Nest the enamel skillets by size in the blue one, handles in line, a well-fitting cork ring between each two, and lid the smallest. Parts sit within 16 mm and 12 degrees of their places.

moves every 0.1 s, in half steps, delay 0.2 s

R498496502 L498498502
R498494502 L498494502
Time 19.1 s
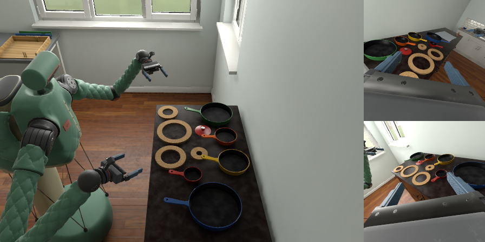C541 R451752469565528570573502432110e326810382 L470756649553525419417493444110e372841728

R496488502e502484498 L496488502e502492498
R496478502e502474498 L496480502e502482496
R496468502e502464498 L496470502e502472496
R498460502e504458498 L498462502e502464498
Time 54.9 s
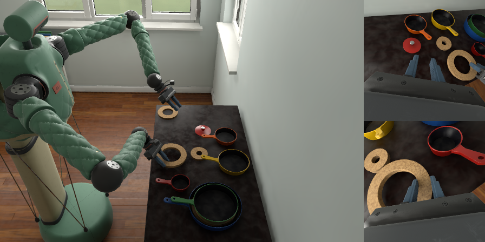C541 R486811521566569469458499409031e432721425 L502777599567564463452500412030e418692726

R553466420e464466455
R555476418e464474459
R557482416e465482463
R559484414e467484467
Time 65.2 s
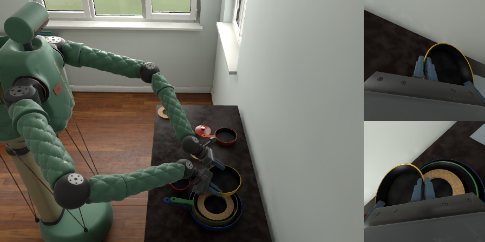C541 R549790454579560484462525411006e407707399 L558790494579559485501475403006e455721610

R480530453 L474534457
R491528482 L487532484
R496518500 L494520502
hold
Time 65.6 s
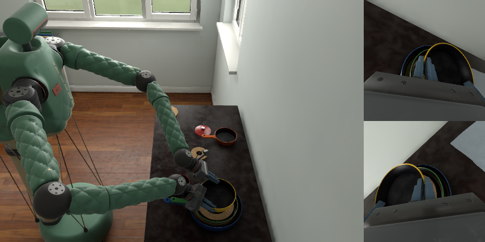C541 R542795438579560484463525411006e397707392 L550795477579559486502475403006e451726596

R496490502502502498500
L492492502
R496496498 L492496502
R498512498502500500500 L494514502498498502500
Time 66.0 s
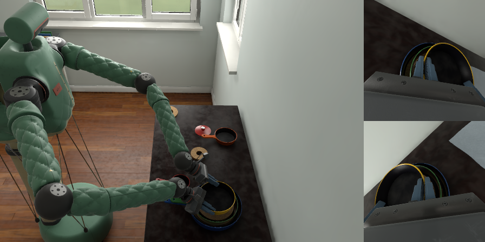C541 R542798437579560484463525411006e397709392 L550798477579559486501475403006e451728595

R500528500 L494530502498496502500
R500530500502500500500 L494532504
R498522502e525518517 L494524504
R496508502e523510515 L494508504
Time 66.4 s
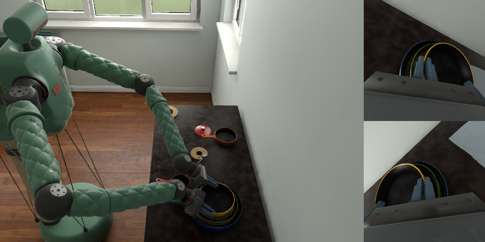C541 R542802437578560485464525410006e397711393 L550802477579560487502475403006e450730593

L494496506
hold
hold
R498496500502502498510 L498498502498500500510
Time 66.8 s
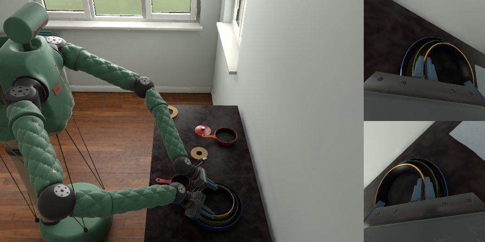C541 R542806437578560485464525410006e398711394 L549806477579560487503475403006e449732592

hold
L496498504
R498498502
R498494502 L496494506
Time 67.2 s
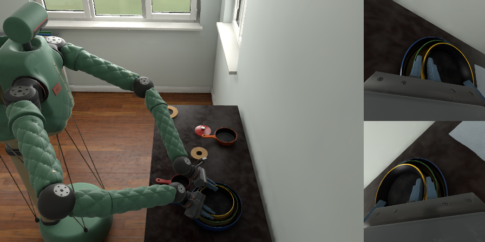C541 R542806437579560485464525410016e398712394 L549806477579560487503475403016e449732592

R496474498 L496472512
R494454496 L497450522
R489444516500496500500 L490438546
R484446543498492500500e512482506 L481444571502500500500
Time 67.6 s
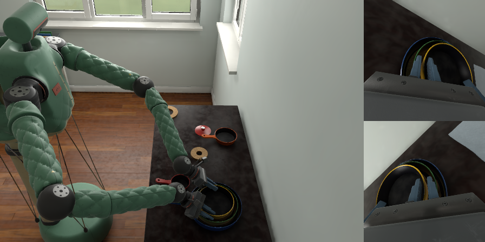C541 R542804436579560485463526410016e397711393 L549804477579560486503474403016e450731594

R481464571496488500500e520488511 L479462593e521478575
R479484589496484500500e529500517 L476482603504498502500e513484584
R477498597496482500500e531508519 L476490609e509490588
R478500597496482500500e533508521 L474494609504500502500e505492590
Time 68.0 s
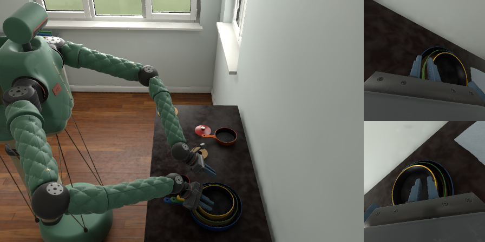C541 R539794445580560489469525408016e396707392 L546793491579560487503475403016e455724612

R476500597496482500500e535508523 L474492609504500502500e501490590
R474498597496482500500e537508525 L472490607504498502500e497490586
R474498597496482500500e539506527 L470490611504498502500e493490590
R474498599496482500500e541506529 L472490613504500500500e491490586
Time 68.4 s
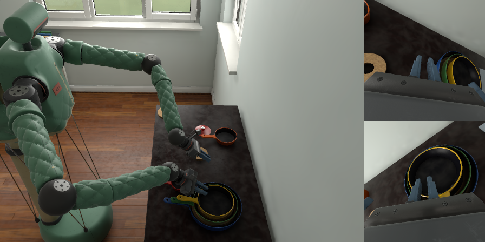C541 R535795466580560498481521404016e400708395 L541791515579561489504478403016e457719635

R474498601496480500500e543508530 L472492613504500500500e485492589
R476498597496480500500e543506532 L474492611504498502500e483490583
R476498597496482500500e545506534 L474492609504498502500e479486585
R475498595496482500500e547506536 L474490607504500502500e475490583
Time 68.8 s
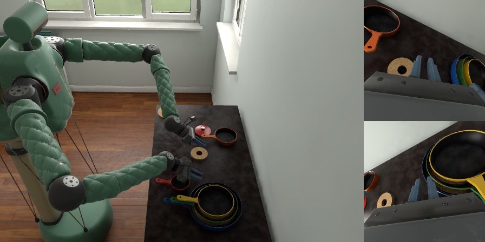C541 R530795487580560507495518402016e407708399 L536790539579561491504480402016e455715658

R474498597498480500500e548506540 L474490609504500502500e473488581
R474498599496480500500e550504542 L472490611504498500500e469490579
R476498597496482500500e550504546 L472490607504498500500e467492577
R474498599496480500537e552504548 L474490609504500502514e461490577
